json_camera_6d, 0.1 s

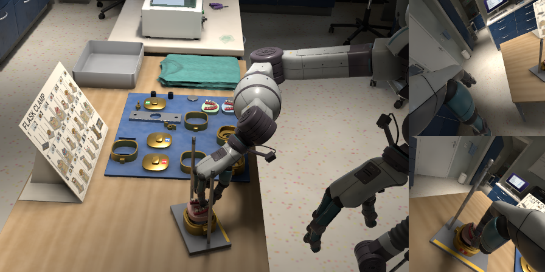R 7 179 1429, -16 85 49, -91 6 -41, 0, tips 21 44 153, 25 68 155, 9 56 78. L 273 185 1021, -5 84 54, 91 -18 36, 119, tips 22 14 152, 30 -130 154, 6 -130 154. Base. Camera 1019, 4 -84 -54
{"right": {"position": [0.007, 0.179, 1.429], "rotation": [0.377, 0.517, -0.768, -0.912, 0.061, -0.407], "gripper": 0.000, "thumb": [0.021, 0.044, 0.153], "index": [0.025, 0.068, 0.155], "middle": [0.009, 0.056, 0.078]}, "left": {"position": [0.273, 0.185, 1.021], "rotation": [-0.405, -0.514, 0.757, 0.913, -0.184, 0.364], "gripper": 0.119, "thumb": [0.022, 0.014, 0.152], "index": [0.030, -0.130, 0.154], "middle": [0.006, -0.130, 0.154]}, "base": [0.000, 0.000, 0.000]}

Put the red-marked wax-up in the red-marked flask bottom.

{"right": {"position": [0.007, 0.179, 1.430], "rotation": [0.385, 0.512, -0.767, -0.908, 0.062, -0.414], "gripper": 0.000, "thumb": [0.023, 0.056, 0.149], "index": [0.027, 0.056, 0.150], "middle": [0.009, 0.056, 0.078]}, "left": {"position": [0.274, 0.185, 1.021], "rotation": [-0.405, -0.514, 0.757, 0.913, -0.183, 0.364], "gripper": 0.119, "thumb": [0.022, 0.014, 0.152], "index": [0.030, -0.130, 0.154], "middle": [0.006, -0.130, 0.154]}, "base": [0.000, 0.000, 0.000]}
